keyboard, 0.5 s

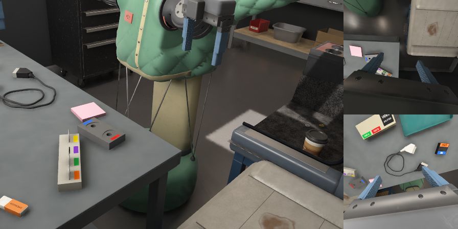R -474 264 894, 0 100 0, -68 0 73, 110. L 88 231 678, 0 100 1, 61 0 -80, 89. Camera 503, 5 50 86, 100 -9 0

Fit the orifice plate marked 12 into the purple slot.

L> a37 f29 s3 e19 x22
